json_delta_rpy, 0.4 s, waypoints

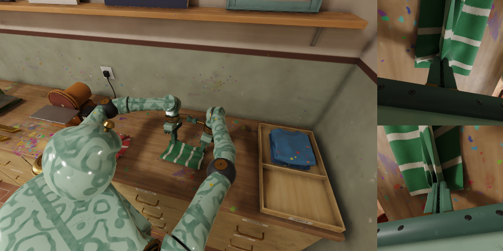R 598 -20 45, -28 13 -95, 92 33 -23, 3. L 553 121 51, -20 -19 -96, -94 -25 24, 4. Base. Camera 119 -319 738, 57 45 -68, 61 -79 -1

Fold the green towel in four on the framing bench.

{"right": {"position": {"x": 1.2, "y": 0.2, "z": -3.6}, "rotation": {"roll": -0.5, "pitch": 0.0, "yaw": 0.0}, "grip": 0.01}, "left": {"position": {"x": 1.1, "y": 0.0, "z": -3.1}, "rotation": {"roll": 0.1, "pitch": -0.1, "yaw": -0.1}, "grip": 0.00}, "base": {"forward": 0.0, "left": 0.1, "turn_left": 0.0}}
